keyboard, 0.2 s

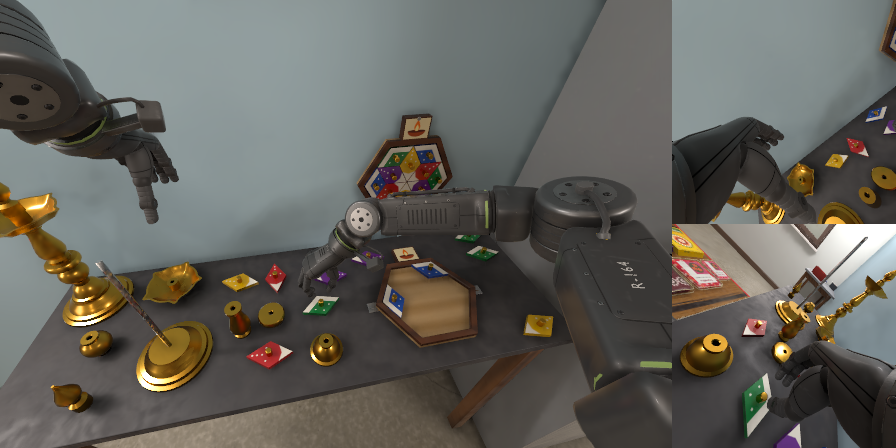R -35 486 353, 0 100 0, -98 0 -22, 22, tips 13 22 104, 20 57 105, 5 56 105, -8 34 56, -18 33 50. L -243 210 312, 0 100 0, 22 0 -97, 81, tips 13 10 103, 18 -89 104, 3 -90 105, -11 -90 102, -24 -88 86. Base. Camera 553, 0 65 76, 100 0 0

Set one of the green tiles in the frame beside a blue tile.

R> d1 f13 q1 x3 thumb 0 2 0 index 0 -2 0 middle 0 -2 0
